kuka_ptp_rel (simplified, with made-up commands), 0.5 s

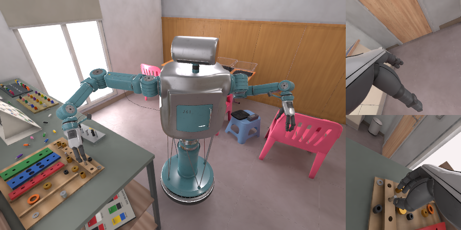R joints 91 112 -90 101 125 -45 -51, 383 -550 75, 11 5 -99, 92 38 12, 23, tips 15 28 124, 24 66 125, 6 66 126. L joints -42 19 89 124 90 -88 -37, 145 541 51, 0 0 -100, -100 0 0, 96, tips 15 12 123, 21 -106 124, 4 -106 125. Torso joints 216. Base. Camera 951 -137 676, -83 2 -56, 3 100 -1

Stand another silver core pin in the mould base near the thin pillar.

R: PTP_REL {A1 0.31, A2 -0.88, A3 -5.12, A4 -0.59, A5 1.78, A6 4.37, A7 -3.98}
R: GRIP(23.5)
